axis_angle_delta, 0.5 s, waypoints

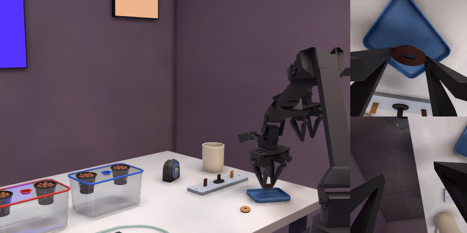R 353 -48 163, -5 -1 -100, 7 100 -1, 66. L 389 141 46, 8 0 -100, 14 99 1, 43. Camera -175 1280 446, 62 -77 -16, -78 -63 1

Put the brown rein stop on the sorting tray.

left position: -0.1 0.0 -0.8; rotation: 0.72 0.70 0.01 0.2; gripper: 3.3
